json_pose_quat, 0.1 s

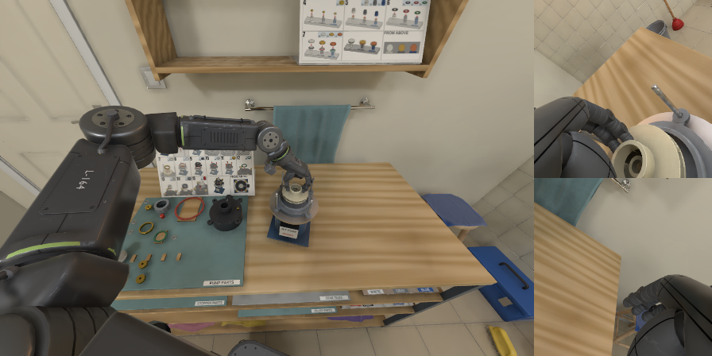R 418 -385 383, 0 0 -100, 100 0 0, 81, tips 13 -10 103, 18 89 104, 3 90 105, -11 90 102, -24 88 86. L 538 62 209, 0 3 -100, -34 94 3, 33, tips 13 -17 104, 21 -63 105, 5 -62 105, -8 -36 48, -18 -35 44. Base. Head 18 42. Camera 132 25 610, 71 23 -67, 31 -95 0
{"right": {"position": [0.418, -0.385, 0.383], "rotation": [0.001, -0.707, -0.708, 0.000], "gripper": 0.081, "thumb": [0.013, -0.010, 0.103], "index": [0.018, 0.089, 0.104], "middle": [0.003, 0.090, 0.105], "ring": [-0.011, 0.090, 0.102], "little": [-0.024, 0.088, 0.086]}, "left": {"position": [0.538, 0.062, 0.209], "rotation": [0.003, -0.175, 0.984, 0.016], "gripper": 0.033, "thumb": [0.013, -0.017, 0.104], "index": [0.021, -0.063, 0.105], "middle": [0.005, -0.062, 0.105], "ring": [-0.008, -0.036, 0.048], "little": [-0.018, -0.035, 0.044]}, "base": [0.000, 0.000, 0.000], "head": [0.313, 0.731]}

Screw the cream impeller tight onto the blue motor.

{"right": {"position": [0.419, -0.385, 0.383], "rotation": [0.001, -0.707, -0.707, 0.000]}, "left": {"position": [0.538, 0.061, 0.209], "rotation": [0.001, 0.160, 0.987, 0.000], "gripper": 0.018, "thumb": [0.013, -0.034, 0.100], "index": [0.019, -0.052, 0.103], "middle": [0.005, -0.053, 0.102], "ring": [-0.008, -0.036, 0.047], "little": [-0.018, -0.035, 0.043]}}
